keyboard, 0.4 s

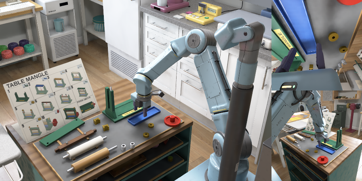R 26 942 1321, 0 100 0, 64 0 -77, 60. Base. Camera 1005, -1 52 85, 100 2 0

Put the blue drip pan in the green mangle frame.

> a2 f23 w1
